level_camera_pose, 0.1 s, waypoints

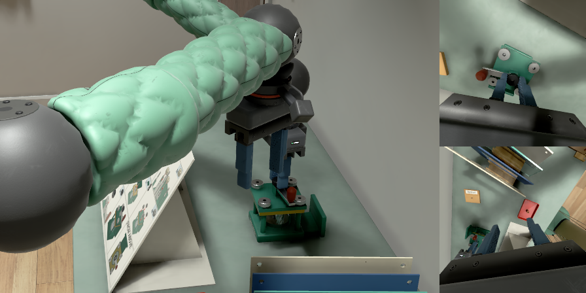R 72 533 938, 0 100 0, -72 0 -70, 58. L 133 725 1253, 0 100 0, -35 0 93, 25. Camera 845, 1 46 89, 100 -2 0
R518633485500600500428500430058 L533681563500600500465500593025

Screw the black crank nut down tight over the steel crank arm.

L533682563500600500534500594015
